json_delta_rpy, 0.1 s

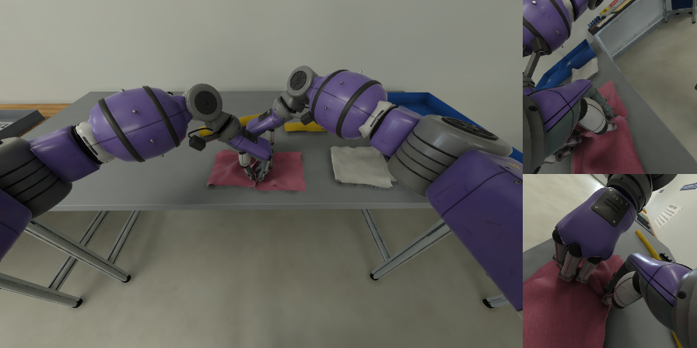R 621 7 877, 0 3 -100, 0 100 3, 0, tips 15 35 125, 21 51 126, 3 49 126, -13 47 122. L 528 11 877, 0 -2 -100, 1 100 -2, 1, tips 13 -35 125, 21 -52 126, 4 -51 126, -13 -48 122. Base. Head 0 46. Camera 187 0 1238, 70 0 -72, 0 -100 0

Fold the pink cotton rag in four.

{"right": {"position": {"x": 0.2, "y": -0.2, "z": 3.7}}, "left": {"position": {"x": 0.1, "y": 0.5, "z": 4.8}, "grip": 0.00}}
